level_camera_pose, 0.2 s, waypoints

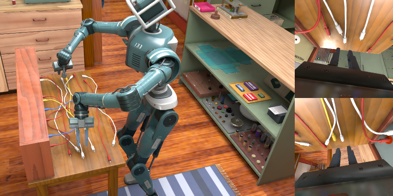R -461 1038 1670, -27 82 50, -88 0 -47, 21. L -229 1038 1057, 9 82 -57, 99 0 15, 25. Base. Camera 1979, 4 58 81, 100 -7 0
R385760668473582550412500453021 L443760514509582443599500515025 B500500500

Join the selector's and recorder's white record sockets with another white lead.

R385760668473582550412500453017
